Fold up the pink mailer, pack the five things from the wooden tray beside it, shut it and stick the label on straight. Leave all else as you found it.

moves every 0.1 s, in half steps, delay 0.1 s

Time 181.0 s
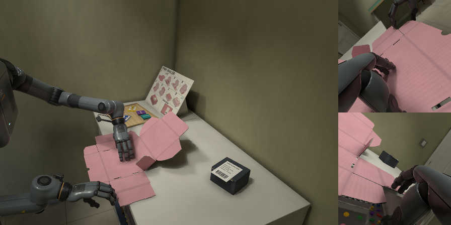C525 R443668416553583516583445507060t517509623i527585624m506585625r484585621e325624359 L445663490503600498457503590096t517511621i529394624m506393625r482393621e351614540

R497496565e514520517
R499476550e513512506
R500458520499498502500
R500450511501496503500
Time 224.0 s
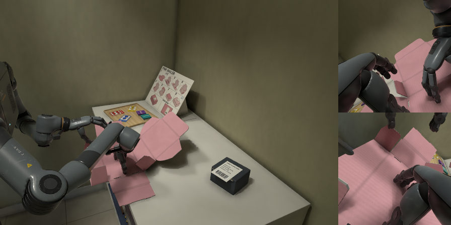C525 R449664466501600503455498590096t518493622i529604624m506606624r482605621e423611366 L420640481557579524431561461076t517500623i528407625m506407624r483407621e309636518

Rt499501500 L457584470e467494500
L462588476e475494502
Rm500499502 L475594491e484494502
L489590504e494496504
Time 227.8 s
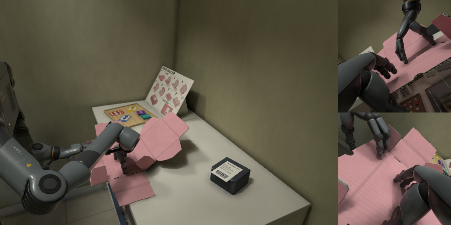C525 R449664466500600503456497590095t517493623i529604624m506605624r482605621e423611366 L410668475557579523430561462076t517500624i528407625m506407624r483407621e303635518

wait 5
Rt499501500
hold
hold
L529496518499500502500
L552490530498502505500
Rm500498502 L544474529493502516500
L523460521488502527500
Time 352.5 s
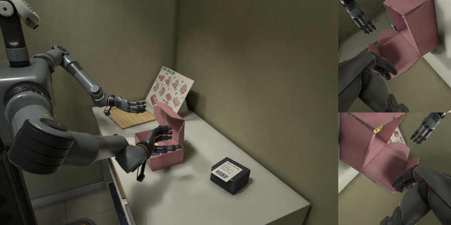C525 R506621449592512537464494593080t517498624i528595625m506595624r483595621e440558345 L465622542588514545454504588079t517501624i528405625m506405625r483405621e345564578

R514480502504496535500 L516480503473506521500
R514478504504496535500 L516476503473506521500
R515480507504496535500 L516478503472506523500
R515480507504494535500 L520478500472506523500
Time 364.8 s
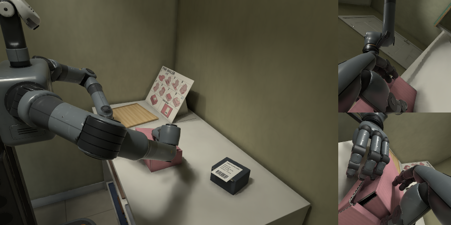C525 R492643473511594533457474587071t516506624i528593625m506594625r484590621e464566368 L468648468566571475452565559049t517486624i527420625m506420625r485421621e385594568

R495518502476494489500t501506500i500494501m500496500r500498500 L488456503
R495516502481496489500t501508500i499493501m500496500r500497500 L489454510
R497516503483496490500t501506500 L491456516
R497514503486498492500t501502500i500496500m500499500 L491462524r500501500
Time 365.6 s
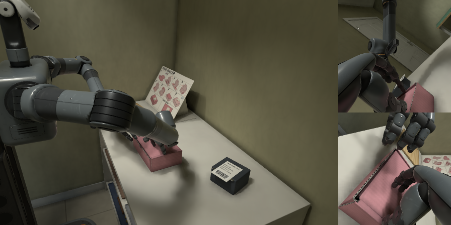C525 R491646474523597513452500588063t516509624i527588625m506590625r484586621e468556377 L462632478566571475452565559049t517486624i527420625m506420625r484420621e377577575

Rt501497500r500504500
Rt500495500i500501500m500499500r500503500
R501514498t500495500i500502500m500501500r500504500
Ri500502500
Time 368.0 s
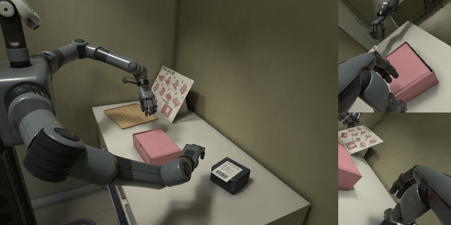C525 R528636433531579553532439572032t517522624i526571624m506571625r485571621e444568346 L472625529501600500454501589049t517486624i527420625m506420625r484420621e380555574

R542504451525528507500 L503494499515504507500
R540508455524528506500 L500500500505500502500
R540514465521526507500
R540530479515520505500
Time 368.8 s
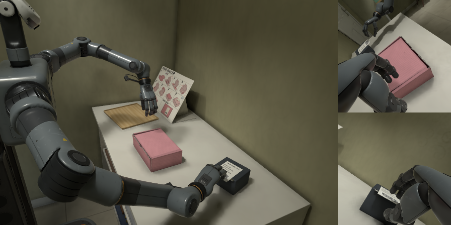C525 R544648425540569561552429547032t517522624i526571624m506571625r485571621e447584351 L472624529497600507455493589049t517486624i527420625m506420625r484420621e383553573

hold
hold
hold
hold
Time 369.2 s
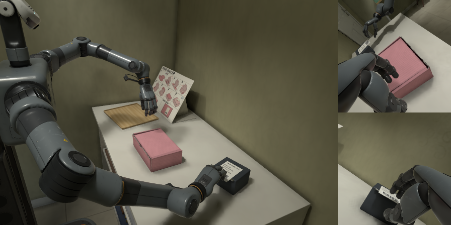C525 R544648425540569560552429547032t517522624i526571624m506571625r485571621e447584351 L472624529497600507455493589049t517486624i527420625m506420625r484420621e383553573

hold
L498500499
hold
hold
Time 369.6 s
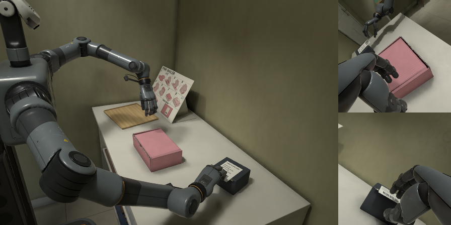C525 R544648425540569560552429547032t517522624i526571624m506571625r485571621e447584351 L472624529497600507455493589049t517486624i527420625m506420625r484420621e383553573

hold
R520498518
R540498533 L500500500
R539500535
R529500524500502500500
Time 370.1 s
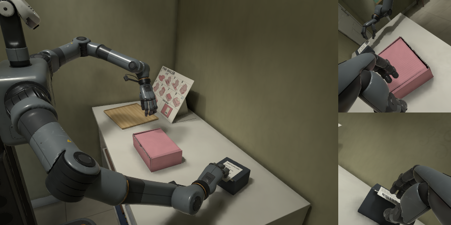C525 R549648429540569560552429547032t517522624i526571624m506571625r485571621e451588356 L472624529497600507455493589049t517486624i527420625m506420625r484420621e383553573

R513500510
hold
R498498499
Rt500504500i500498501m500497500r500497500
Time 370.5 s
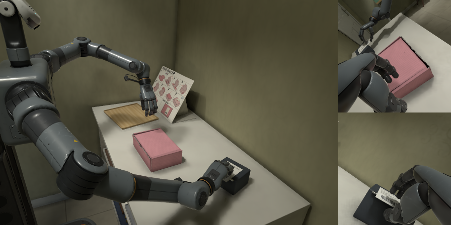C525 R552647432540569560552429547032t517522624i526571624m506571625r485571621e452589357 L472624529497600507455493589049t517486624i527420625m506420625r484420621e383553573

Rt500507500i500496500m500495500r500495500
Ri500495500m500495500r500495500
R500500500t500506500i499494500m500495500r500495500
Rt500505500i500495500m500495500r500495500
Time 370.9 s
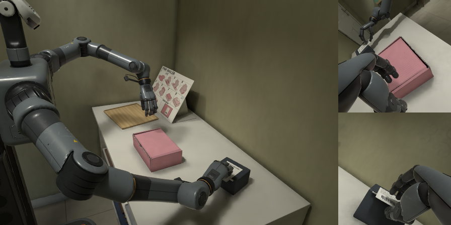C525 R552647432540569560552429547022t517528624i525567625m506566625r486566621e452589357 L472624529497600507455493589049t517486624i527420625m506420625r484420621e383553573

Rt500505500i500495500m500495500r500495500
Rt500505500i499494500m500495500r500495500
Rt500506500i499495500m500495500r500495500
Rt500506500i499494500m500495500r500495500
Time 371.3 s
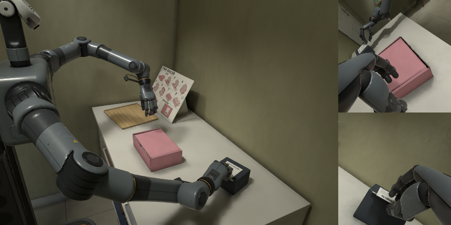C525 R552648432541569560552429547010t517534624i525560625m506561625r486561621e452589357 L472624529497600507455493589049t517486624i527420625m506420625r484420621e383553573

Rt500506500i499494500m500495500r500494500
Rt500506500i499494500m500494500r500494500
Rt500505498i500498499m500498499r501494500
Rt501512495i500495497m500497497r500497499
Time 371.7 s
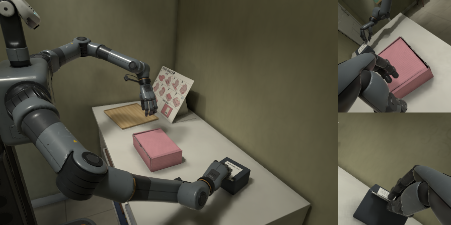C525 R552647432541569560552428547002t517537625i524554625m506557626r487555622e452589357 L472624529497600507455493589049t517486624i527420625m506420625r484420621e383553573

Rt502520492i499493496m500495497r500496498
Rt503521491i499492496m500495497r500494498
Rr500495498
Rt503518493i499491497m500494498
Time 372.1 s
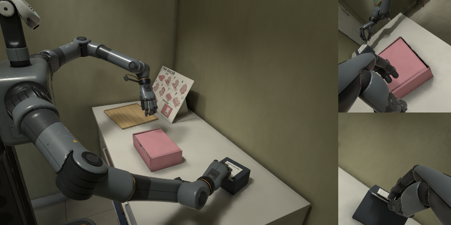C525 R552647432541568560551428547000t517541623i524554624m506557624r487555622e452589357 L472624529497600507455493589049t517486624i527420625m506420625r484420621e383553573

Rr500494497
hold
R498500499
R498464499e498470486
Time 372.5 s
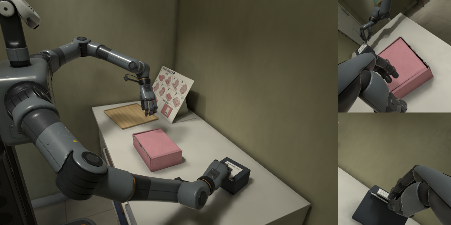C525 R552647432541568560551428547000t517541623i524553624m506556625r487555621e452588357 L472624529497600507455493589049t517486624i527420625m506420625r484420621e383553573

R497422497e492444474
R498398499r500498499
R500396509
R494406519
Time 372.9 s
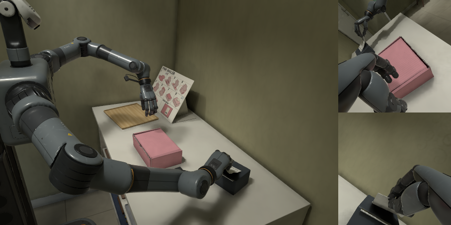C525 R552630432541569560552429547000t517543623i524554624m506555625r487550619e450577352 L472624529497600507455493589049t517486624i527420625m506420625r484420621e383553573

R483422527502504501500
R470456532502506501500e480490482
R458486534503504499500e481500485
R453500536503504499500e491482491
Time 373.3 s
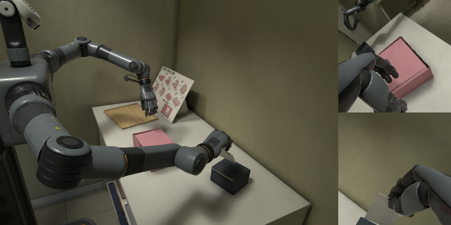C525 R547617438542568560554428545000t517543623i524554624m506555625r487551619e446574348 L472624529497600507456493589049t517486624i527420625m506420625r484420621e383553573

R448502542502506501500e504456500
R437502552504508500500e506450505 Le500500500
R424506560504510500500
R420506560504510502500
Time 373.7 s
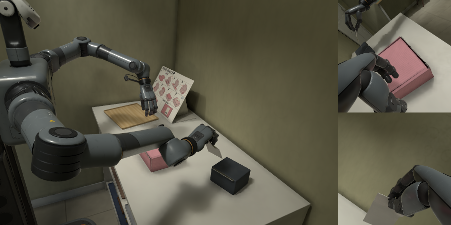C525 R534617448546566559555426539000t517543623i524554624m506555625r487551619e447565349 L472624529497600507455493589049t517486624i527420625m506420625r484420621e383553573

R420504560504510502500
R420506560504510502500
R419506562504510502500
R420504565504510500500t503515494i499491496m500494497
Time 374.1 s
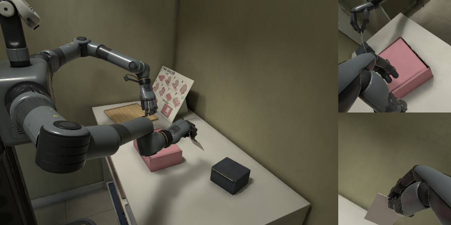C525 R516618461550565557559426532000t517543623i524554624m506555625r487551619e450566351 L472624529497600507455493589049t517486624i527420625m506420625r484420621e383553573

R420504565504510500500
R421504563504510500500e527562532
R421504563504510500500
R419506562504510500500
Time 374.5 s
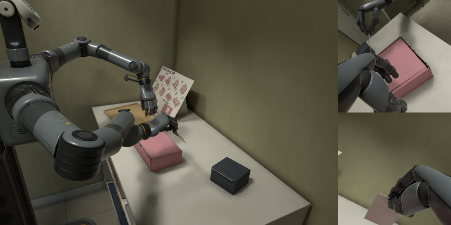C525 R498619475555563555561425525000t517543623i524554624m506555624r487551619e456579358 L472624529497600507455493589049t517486624i527420625m506420625r484420621e383553573

R422504561504510500500
R430504556504508500500
R445502543504506500500
R472502523
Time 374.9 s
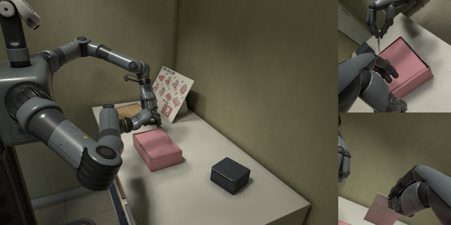C525 R482619487559561553563424518000t517543623i524554624m506555624r487551619e460595371 L472624529497600507455493589049t517486624i527420625m506420625r484420621e383553573

R493500506
hold
hold
R512520508496496498500 L515500481
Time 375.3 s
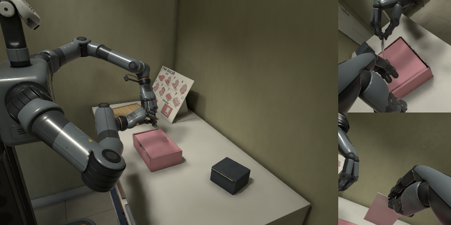C525 R480620489559561553563424517000t517543623i524554624m506555624r487551619e460596372 L472624529497600507455493589049t517486624i527420625m506420625r484420621e383553573

R523540513493494497500 L532502459
R516544507493494497500 L536506450
R503542499496494498500 L534512450500498500500e540504481
R484538493 L528514449e541498477
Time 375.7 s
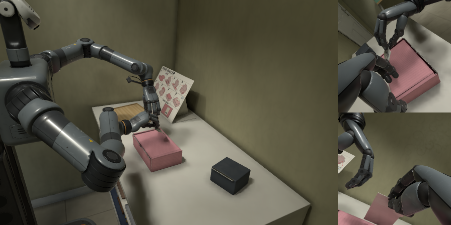C525 R483627490558562552560424523000t517543623i524554624m506555624r487551619e459598372 L478625520497600507455493589049t517486624i527420625m506420625r484420621e392554569

R475536488 L523516449
R475536488 L522520451
R479536488 L524522452
R486534492 L523524460
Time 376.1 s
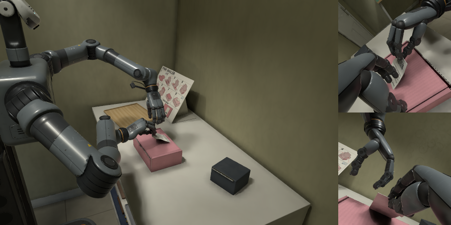C525 R478635488558562553560424523000t517543623i524554624m506555624r487551619e456602371 L484629509497600507455493589049t517486624i527420625m506420625r484420621e400556564

R489530495 L518528466
R490520498 L513540475
R493512497 L513548482e524522482
R496506498 L511548490e517522486
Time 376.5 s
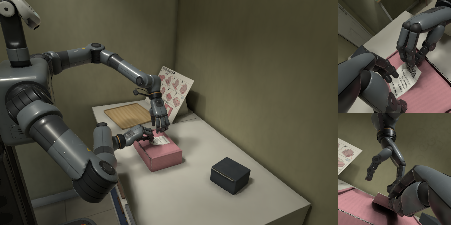C525 R476641487558562553560424523000t517543623i524554624m506555624r487551619e454605370 L488637502497600506455493589049t517486624i527420625m506420625r484420621e406561559

R500502500 L506546496e510524492
L501540498e510520493
L499530502
L498530504
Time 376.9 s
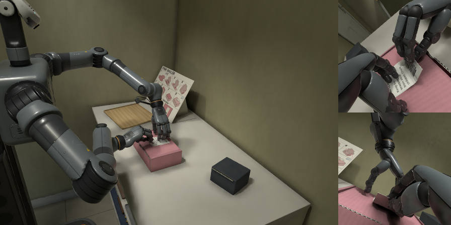C525 R476642487558562553560424523000t517542623i524554624m506555624r487551620e454605371 L490644501498600505455494589048t517486624i526422624m506420625r484420621e408564558

R500496500500500500500i499489496m500493496 L498528505
Li500496501
Lm500499500
Rt502512496i499492497m500495498 Li500495501
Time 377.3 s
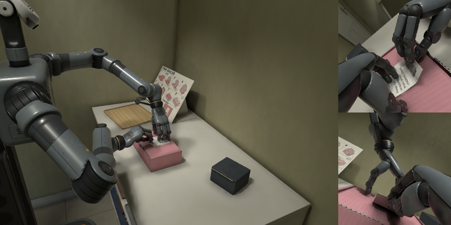C525 R476642487558562552560424524000t517542623i524554625m506555624r487551620e454605371 L490644501499600504455496589048t517486624i526423624m506421624r484420621e407565558

R502494501t501504499i500497499m500498499
R504492502t500499500i500501500m500501500r500501500 Li501494502
R505490502i500502500m500502500r500502500 Lm500499501
R505490502t500500499i500503500m500503500r500503500 Li501493502
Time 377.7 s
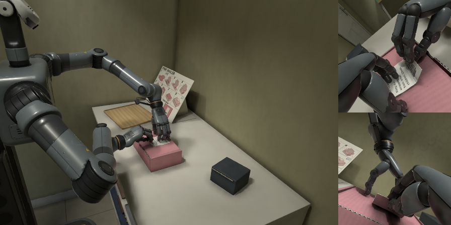C525 R476641487558562552560424524000t516539624i524554624m506555624r487552620e454605371 L490644501499600504455496589048t517486624i526423624m506420624r484420621e407565558

R506490501t501501499i500504500m500504500r500503500 Lm500499501
R506490501t501497499i501506500m500506500r499507500 Li501492501
R506490501t501490499i501511500m500511500r499508500
R507492503t501485498i501513500m500513500r499513501 Li501492500
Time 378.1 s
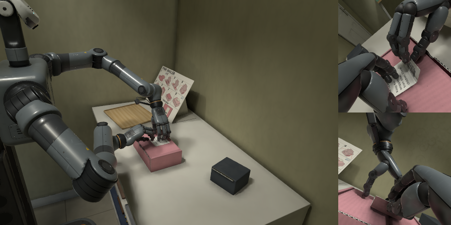C525 R477640487558562552560424524010t516533624i525559624m506560624r487557620e455604371 L490644501499600504455496589048t517486624i526422625m506420625r484420621e407565558

R507492503t501486498m500509500r499513501 Li501491500
R505494502t501495498i500501500m500500501r500505501
R504496502t502496499i500503501m500502501r500505501
Rt502494499i501506500m500506500r499507500 Li501490501
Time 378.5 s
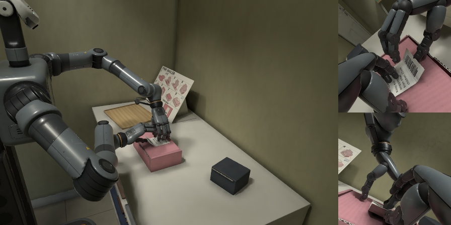C525 R478639488558562553560423524035t516518622i525569624m506569625r485569621e455603371 L490644501499600504455496589048t517486624i526422625m506420624r484420621e407565558

hold
Rt502496500
Rt502500500i500502500r500502500 Li501489500
R502500501t502502501
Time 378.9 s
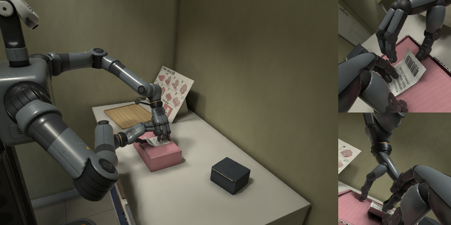C525 R478638488559562553560423523047t517512622i526575624m506576624r485576621e455603371 L490644501499600504455496589049t517486624i526422625m506419624r484420621e407565558

Rt502503501 Li501489500
R502500501t501503501 Li501488500
R490502493t501503501
R477502487t501504501
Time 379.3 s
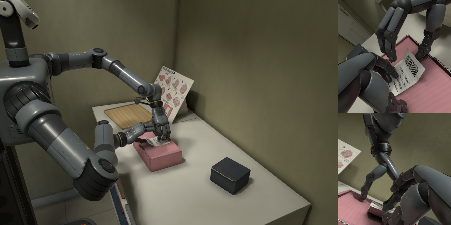C525 R478638487558562553560423523046t517514623i526576625m506576624r485576621e455603370 L490644501499600504455496589049t517486624i526421624m506419624r484420621e407565558

R473502483t500503500
R476504485t499502500e494500493 Lm500501501
R486504492
Rt499500500
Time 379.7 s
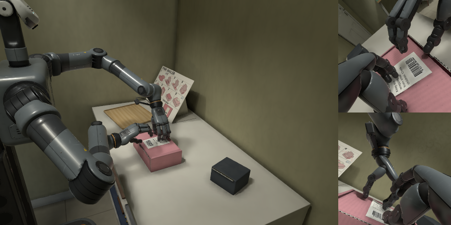C525 R471638484558562553560424523042t517518624i526576625m506576624r485576621e454603368 L490644501499600504455496589050t517486624i527420624m506419624r484420621e407565558

hold
Lm500501502
hold
hold
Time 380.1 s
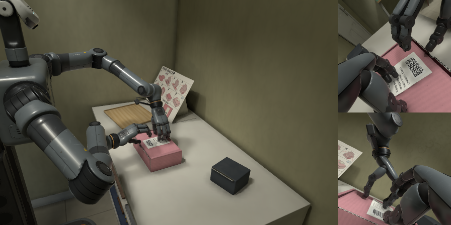C525 R471638484558562553560424523042t517518623i526576625m506576624r485576621e454603368 L490644501499600504455496589051t517486624i527417625m506420624r484420621e407565558

R506504501 Li501492501
R508504501 Li501493501
R508504501 Li501494501
Li500495500
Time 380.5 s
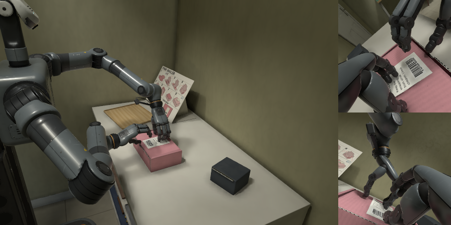C525 R471638484558562553560424523042t517518623i526576625m506576624r485576621e454603368 L490644501500600504455496589051t517486624i527417625m506420625r484420621e407565558

Li500496500
hold
Re493508497 Li500497500
Re473526488 Lm500499501
Re453540478 Li500498500
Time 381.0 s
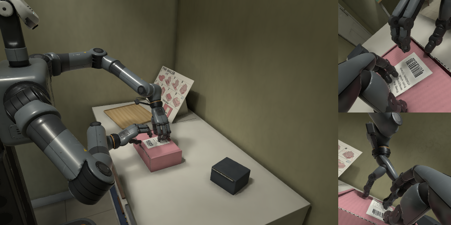C525 R472638484558562553560424523042t517518623i526576625m506576624r485576621e451606367 L490644501500600504455496589050t517486624i527417625m506421625r484420621e407565558

Re444544479
R502504501e440546482 Li500499500m500499501
Re437544484
Re432544489 Li500499500m500498501
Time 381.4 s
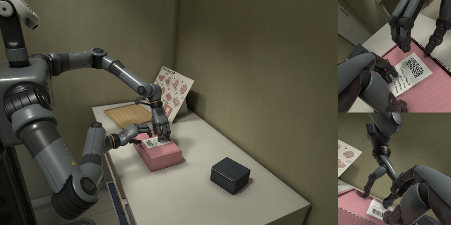C525 R471638484558562553560424523042t517518623i526576625m506576624r485576621e438615363 L490644501500600504455496589050t517486624i527418625m506421625r484420621e407565558

Re429542492 Li500500499
Re427542497 Li500501500m500497501
R504504502500500500500e422540502 Lm500497501
Re422536506
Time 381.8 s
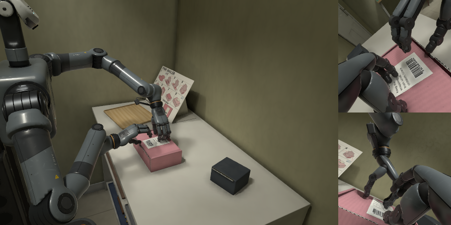C525 R472638484558562553560424523042t517518623i526576625m506576624r485576621e422625362 L490644501500600504455496589050t517486624i527418624m506421624r484420621e407565558

Re421534510 Li500502501m500496501
R503498484500498500500t500494500i501506500m500506500r499506500e435512493
R502490452500496500500t500491500i501509500m500509500r499509500e463474455 Li500503501
R501484435499494502500e434468446 Lm500496501
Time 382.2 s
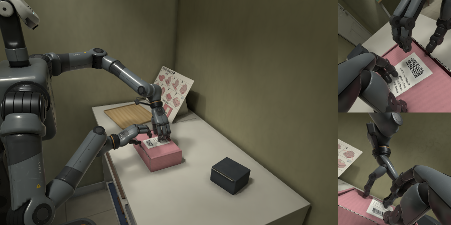C525 R472637481558562553560423524047t517515624i526578625m506579624r485579621e409626358 L490644501499600504454496589051t517486624i527417625m506420624r484420621e407565558

R518482422499492502500e397476462 Li500505500
R540482413500494500500e422466460 L493522506
R549482410503496499500e474444446 L480496500i500505500
R553482412502496501500e500430441 L463466490
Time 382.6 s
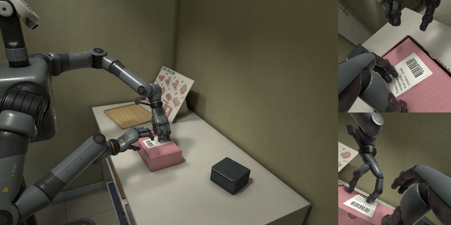C525 R476633463555562556559424527059t517509624i527585625m506585624r484585621e395617348 L489644501499600504454496589051t517486624i527419625m506419624r484420621e406564559

R549480410500494500500e509420442 L445466475504502502500i500501500m500499501
R543478414501494498500e509420451 L430494466i500498500m500502500
R527486446 L447530476m500503500
R510496483 L481550494m500503499
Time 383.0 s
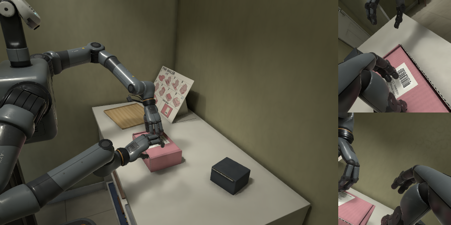C525 R486629445552562559557423530059t517509624i527585625m506585624r484585621e397601338 L477641495498600506455493589050t517486624i526421625m506418625r484420621e402558562

L497540501
L498522504
Lm500498501
L498516505i500498501
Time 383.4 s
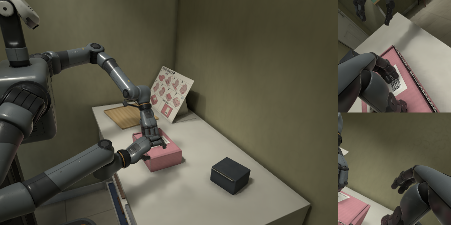C525 R486629444553562559557423529059t517509624i527585625m506585624r484585621e396602338 L476645494499600505455495589048t517486624i526422624m506422624r484420621e402560562

L496484509i500497501
L493446515t500502500i500495501m500495502r500498500e483464508
L487428534t500508500i501492500m500492501r499492500e465458519
R498498499 L472438557t500510500i501491500m500491500r499490500e447468531
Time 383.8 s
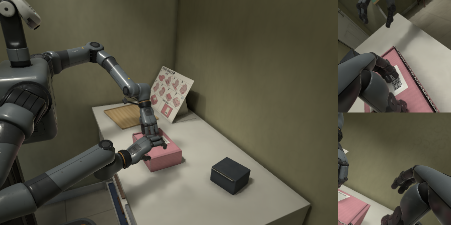C525 R487629444553562558557423529059t517509624i527585625m506585624r484585621e397602338 L475638497498600506455494589052t517487624i527418625m506418625r484419621e398554565

L464454574e436478535
L462466584e432486533
L464472585e429490529
L462472584e432490524
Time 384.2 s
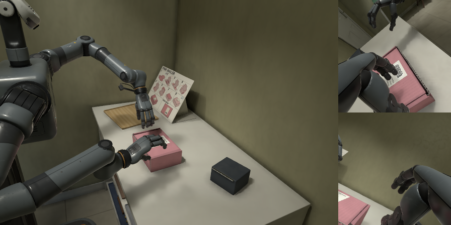C525 R487629444553562558557423529059t517509624i527585625m506585624r484585621e397602338 L467628513498600506455493589069t517496624i527410625m506410625r484410621e383550572

L462470584e432490520
L464472580e439490514
L475484550
L492494518
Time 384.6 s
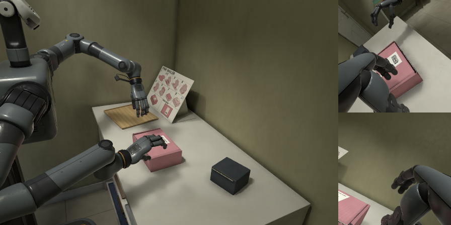C525 R487629444553562558557423529059t517509624i527585625m506585624r484585621e397602338 L459622531498600506455494589069t517496624i527410625m506410625r484410621e370548575

hold
hold
hold
L499500502
